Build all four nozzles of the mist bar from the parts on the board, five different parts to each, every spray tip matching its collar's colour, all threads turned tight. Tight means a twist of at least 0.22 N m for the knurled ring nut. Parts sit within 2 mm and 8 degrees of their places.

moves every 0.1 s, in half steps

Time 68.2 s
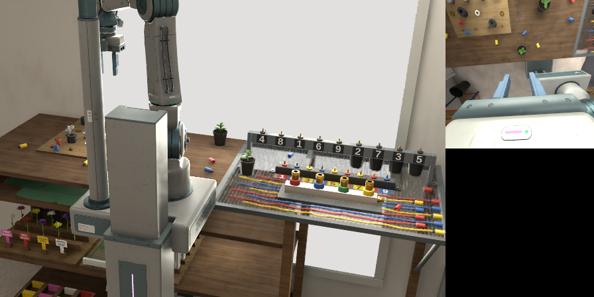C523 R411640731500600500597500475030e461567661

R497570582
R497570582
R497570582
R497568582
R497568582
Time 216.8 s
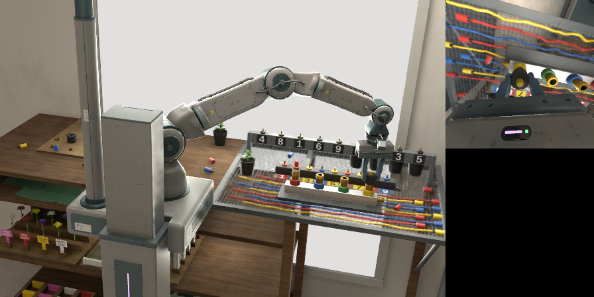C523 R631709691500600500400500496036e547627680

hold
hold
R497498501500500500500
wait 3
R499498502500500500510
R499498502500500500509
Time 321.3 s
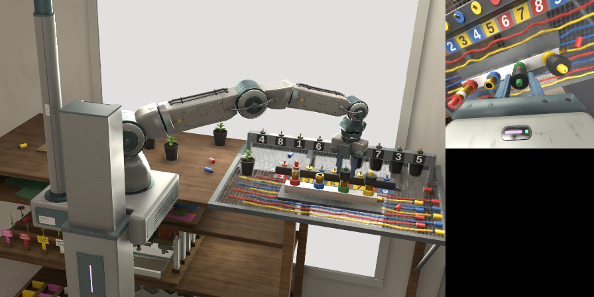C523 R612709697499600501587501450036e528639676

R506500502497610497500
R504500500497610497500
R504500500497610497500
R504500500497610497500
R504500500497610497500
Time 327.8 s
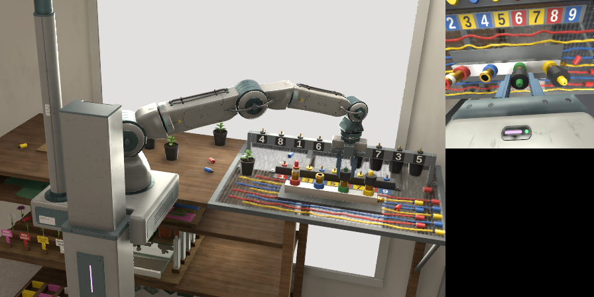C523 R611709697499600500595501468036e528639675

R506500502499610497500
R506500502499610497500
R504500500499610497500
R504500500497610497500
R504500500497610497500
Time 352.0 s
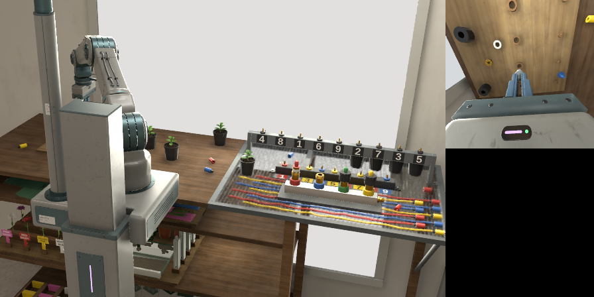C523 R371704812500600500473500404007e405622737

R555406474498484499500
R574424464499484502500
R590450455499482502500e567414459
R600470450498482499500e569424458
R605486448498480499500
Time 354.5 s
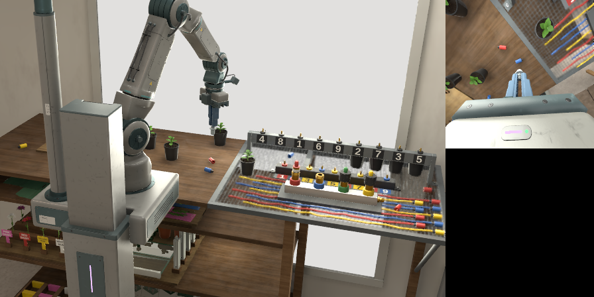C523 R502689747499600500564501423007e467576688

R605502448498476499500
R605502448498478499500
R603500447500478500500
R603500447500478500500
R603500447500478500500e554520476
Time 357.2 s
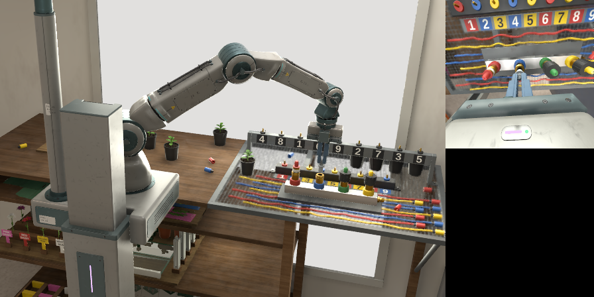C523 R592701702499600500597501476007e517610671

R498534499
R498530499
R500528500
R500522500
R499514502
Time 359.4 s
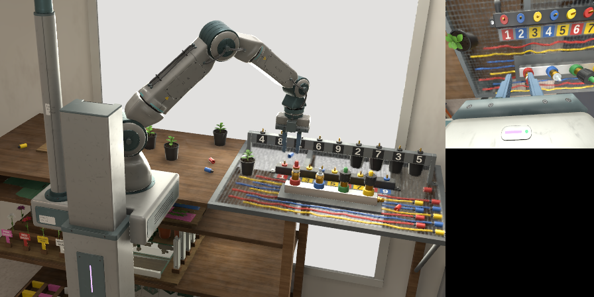C523 R564698719500600500597500476034e502595677

R402498561
R402500561
R402500561
R400500560
R400500560e462482522
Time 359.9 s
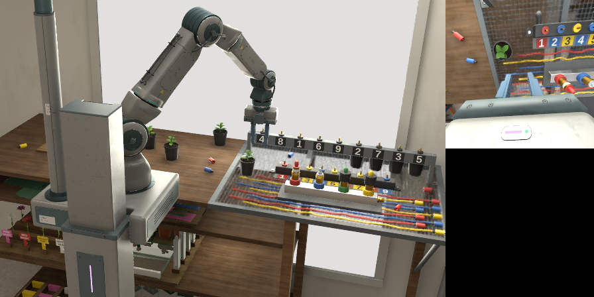C523 R541698733500600500597500476034e490587685

R402498561
R403498559
R403498559500498500500
R402500561
R402500561
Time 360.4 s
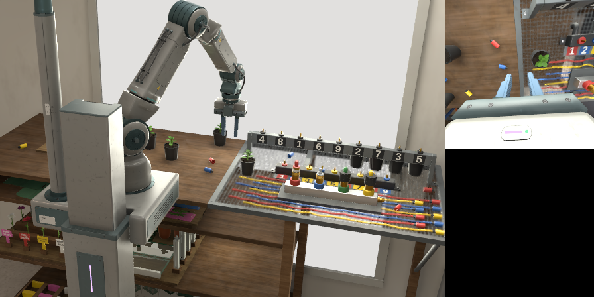C523 R515698748500600500597500476034e479584692

R402500561
R401500559
R401500559
R403500559
R402500561
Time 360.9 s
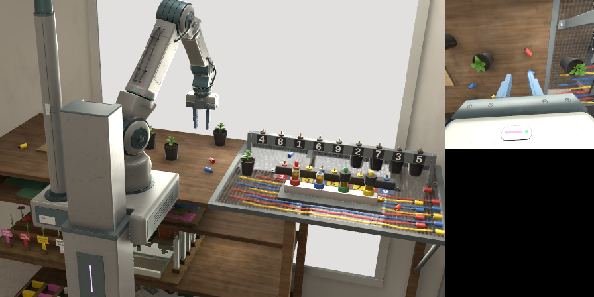C523 R486698766500600499597500477034e469584701

R402500561
R402500561
R402500561e468516539
R400500560e467518541
R401500559e463520542
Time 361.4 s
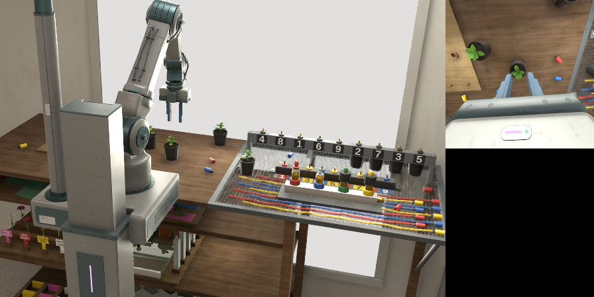C523 R460698781500600499597500477034e460587712

R403502559e460524543
R402502561e458528544
R402500561e455532545
R402500561e453534544
R403500559e453538544
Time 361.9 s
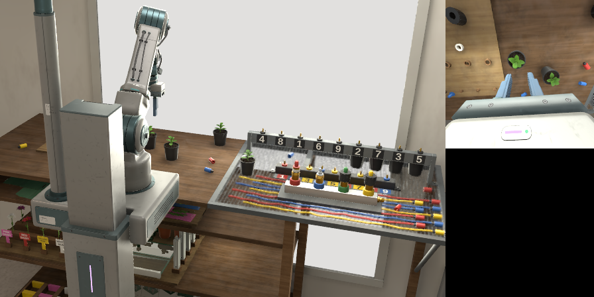C523 R434698797499600499597500477034e448595724

R403500559503500499500e451542544
R403502559
R401506559
R403514559
R405528558
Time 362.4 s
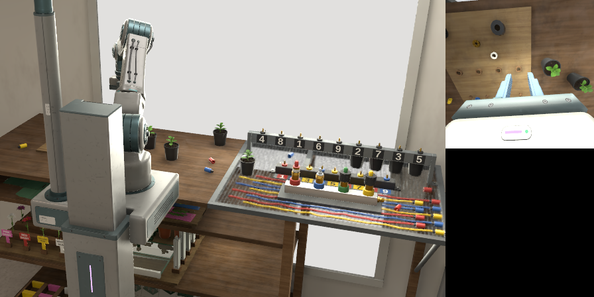C523 R408699813500600500597500477034e434609735

R411542554
R425564544
R444580534
R469576520
R488558508
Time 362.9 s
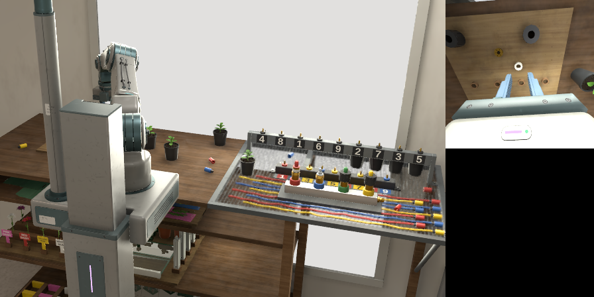C523 R391716823500600499597500477034e421632745

R497530501
hold
hold
hold
hold
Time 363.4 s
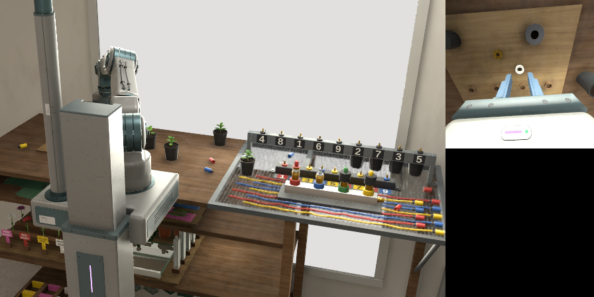C523 R391719823500600500597500477034e420634745

R500514500
R500530500
R501546498
R501550498
R501544498
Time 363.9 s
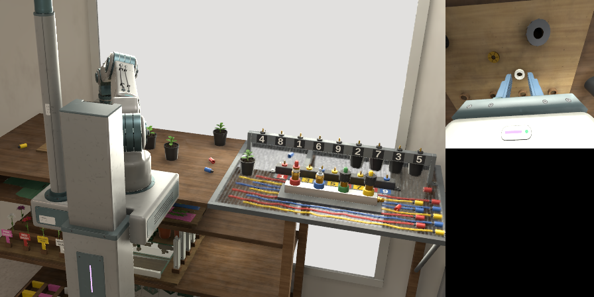C523 R391728823500600500597500477034e420638746

R500528500
R500514500
hold
hold
hold
R503500499500500500484
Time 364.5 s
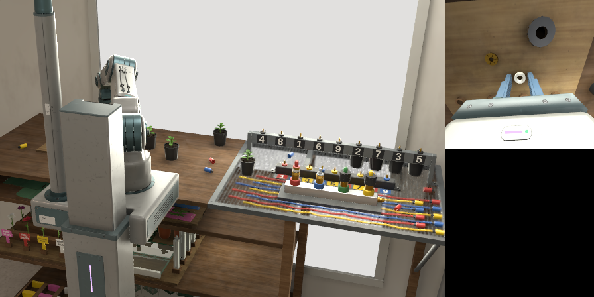C523 R390732823500600500597500477034e420641747

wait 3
R500500500500500500494
hold
hold
R500486500
R500466500
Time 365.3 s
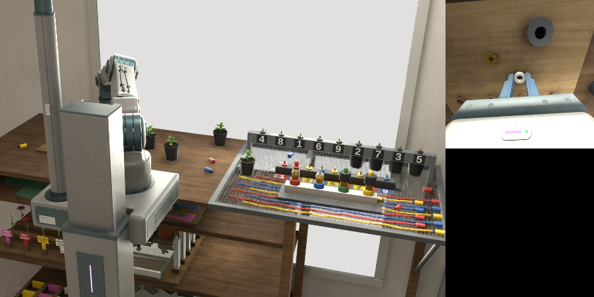C523 R391730823500600500597500477023e420640747

R500438500
R503416499
R514400492
R528396483
R550406470e546412470
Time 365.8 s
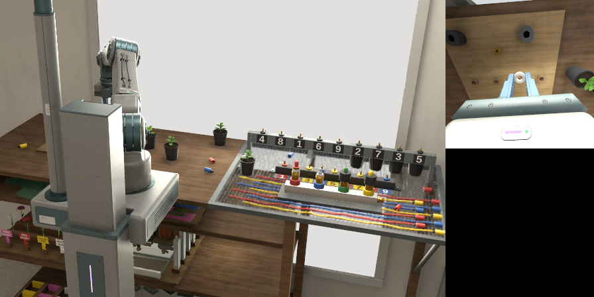C523 R393709822500600500597500477023e423625743

R569424458498502499500
R586448449
R594468444
R597486441
R598496439
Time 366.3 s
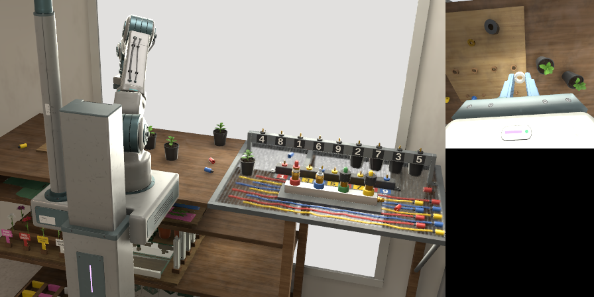C523 R418697807500600500597500476023e438604732

R598500439
R598500439
R600498440
R599498441
R597498441499498502500
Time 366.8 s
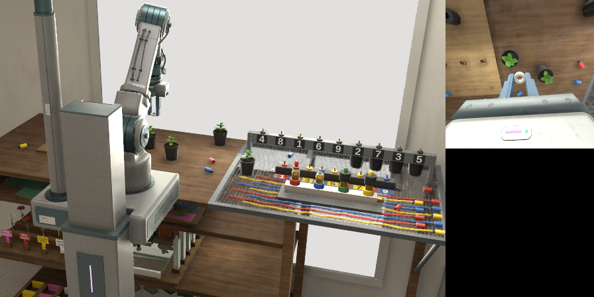C523 R444697791500600500597500476023e451592720

R598500439
R600500440
R600500440e544480457
R598500439e544482457
R598500439
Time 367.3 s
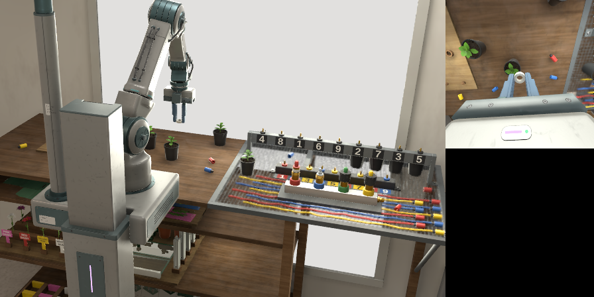C523 R467697777499600500597501477023e463585708

R598498439
R597500441
R599500441
R600500440
R598500439
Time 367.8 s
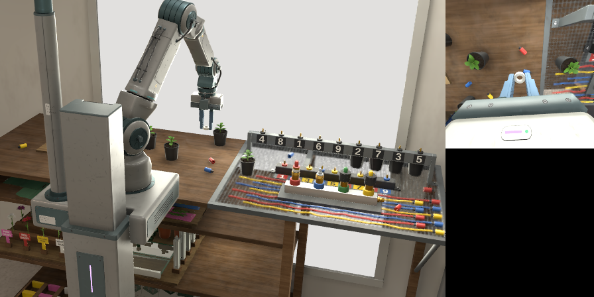C523 R493697761500600500597500477023e472583698

R598500439
R597500441
R598500439498502499500
R598500439
R600500440
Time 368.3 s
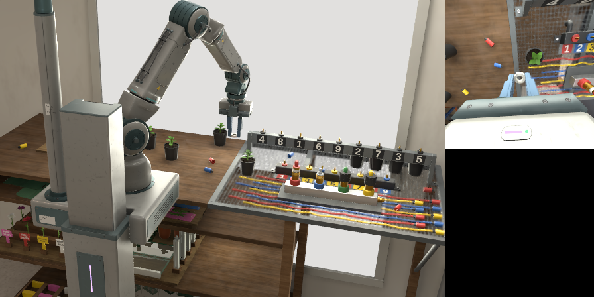C523 R519697746500600500597500476023e481584690

R600500440
R600500440e547518466
R598500439
R597500441
R597500441
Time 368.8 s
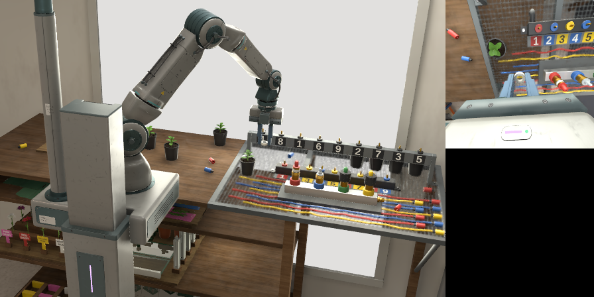C523 R548697728500600500597500476023e493588682

R597500441
R598502439
R598502439
R598500439
R597500441
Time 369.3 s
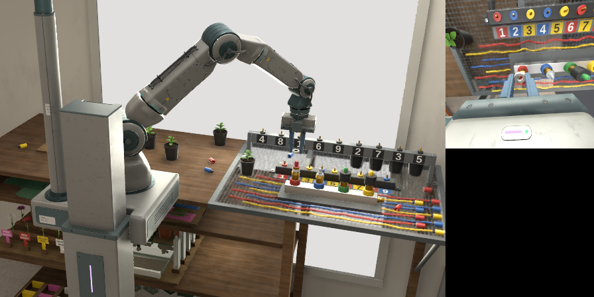C523 R574697712500600500597500476023e505597675

R597506441
R590512444
R565522458
R539528476
R516520491
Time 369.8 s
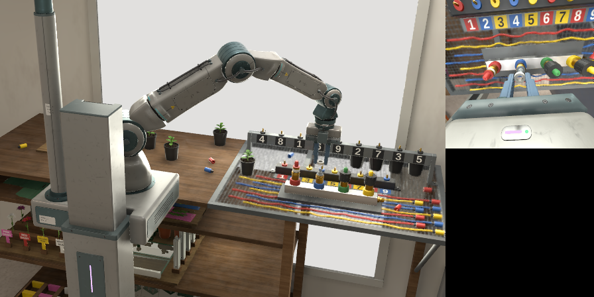C523 R591702702500600500597500476023e516610671

R505508498
R500500500500500500500
hold
R499502502
R500510500
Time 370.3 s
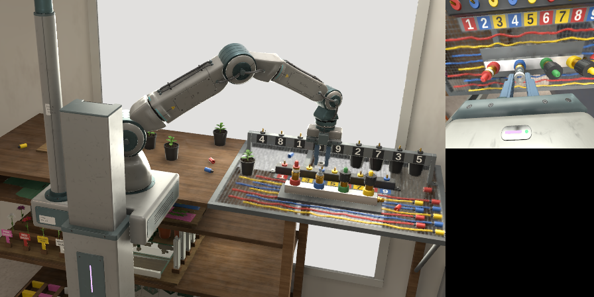C523 R591703702500600500597500476023e517611671

R500522500
R498530499
R498532499
R500526500
R500520500
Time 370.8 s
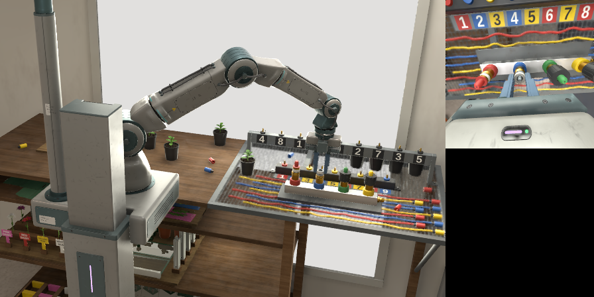C523 R591710702500600500597500476023e518614672

R500512500
hold
hold
R500502500500500500511
hold
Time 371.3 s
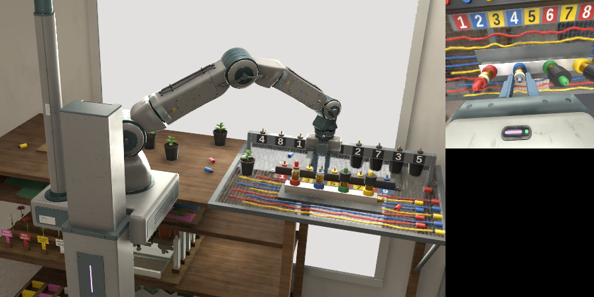C523 R591711702500600500597500476034e519614672

hold
hold
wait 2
R500480500
R495458502
R479434511500496500500
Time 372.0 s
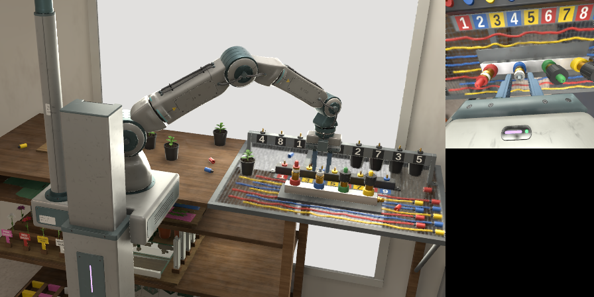C523 R592708702500600500597500476034e518612671

R457426524500494500500
R432442538500494500500e454438502
R411470550499492502500
R403490553499492502500
R402496555500492500500
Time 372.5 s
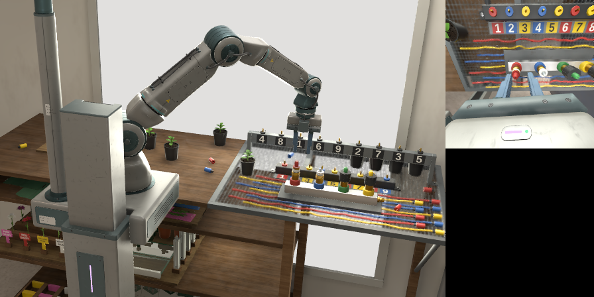C523 R573695712500600500598500482034e506597673

R400498554500492500500
R400498554500490500500
R400500556499490502500
R400500556501490503500
R400500554502490501500
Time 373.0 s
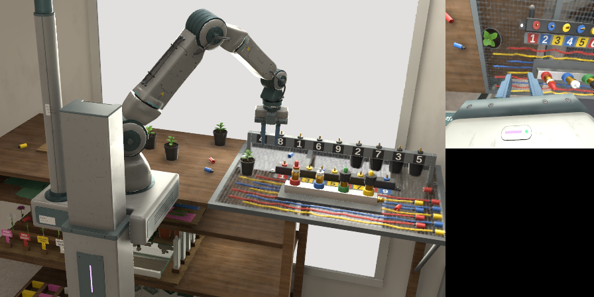C523 R549695725500600499599500490034e493587679

R401498552500490500500
R400498554500490500500
R400500556500490500500
R400500554499490502500
R400500554499492502500e469490518
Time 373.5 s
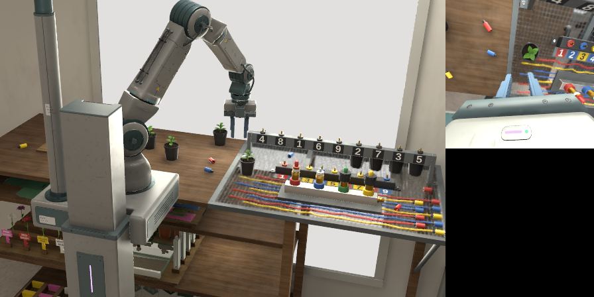C523 R520695740500600499600500500034e481582685

R402498555500492500500e471490519
R400500554502490501500e469492525
R400500554502490501500
R400500554500492500500
R402498555500492500500
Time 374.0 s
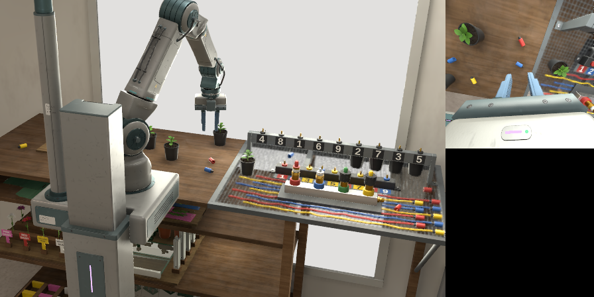C523 R494695754500600500600500507034e473580691

R400500554499492502500
R402500555499492502500
R407500553500492500500
R425500540502492501500
R447500527
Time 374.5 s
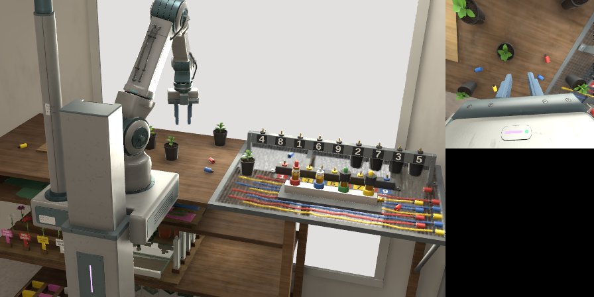C523 R471695766500600499599500514034e465581700

R475500514500498500500
hold
R500500500
hold
hold
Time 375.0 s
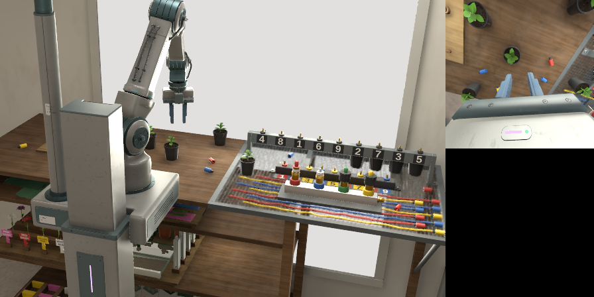C523 R467695769500600499599500516034e464582701

hold
B500500499
B498500494
B495500488
B492500480
B490500473
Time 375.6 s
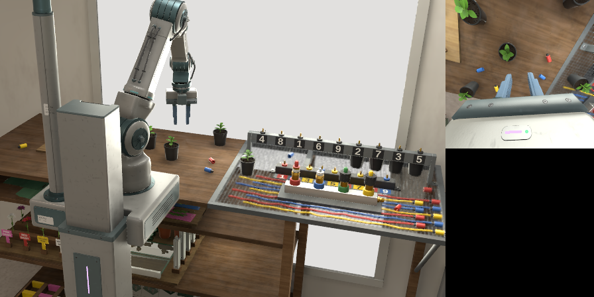C523 R471695765500600499599500512034e465582699

B488500467
B486501461
R503500499 B483501456
B481501450
B479501446
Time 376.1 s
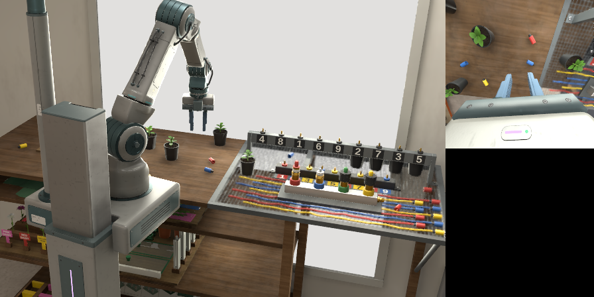C523 R488695750500600499600500496034e471582686

B478501440
B476501436
B474502431
R501498498 B472502426
B471502423
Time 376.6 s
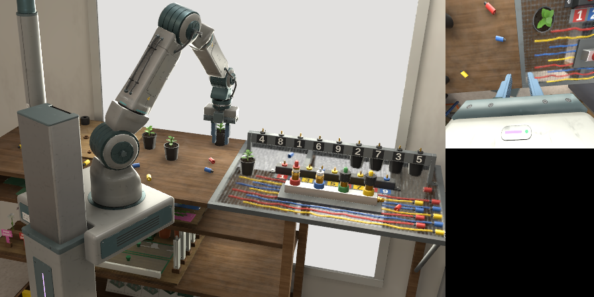C523 R509695720500600500596500471034e476582663

B470502422
B469502418
B468503415
B467503413
B467503413
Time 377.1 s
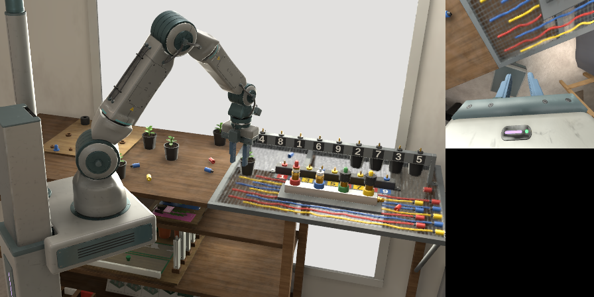C523 R522695678500600500583500444034e474582634

B467503414
B467503413
B466503413
B467503414
B468503415
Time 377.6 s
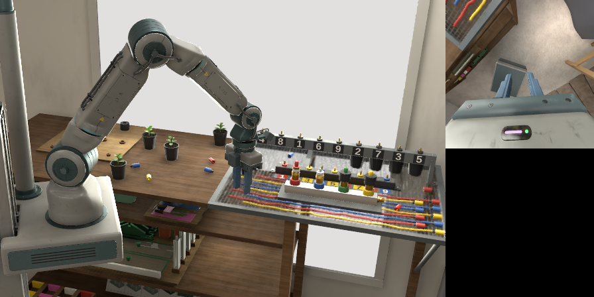C523 R522695632500600500561500420034e463582606

B469503417
B469503420
B470503423
B472503426
B473502430
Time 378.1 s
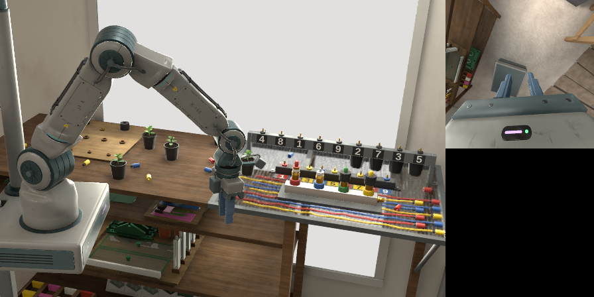C523 R510695592499600500535500406034e445582584

B475502435
R499500502 B476502439
B479502441
B480502447
B483502453
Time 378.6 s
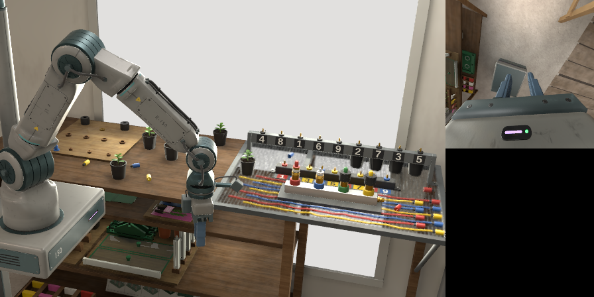C523 R495695568500600500516500401034e428582571

B484502459
B487502465
R502500501 B489501471
B492501478
R501500503 B494501483
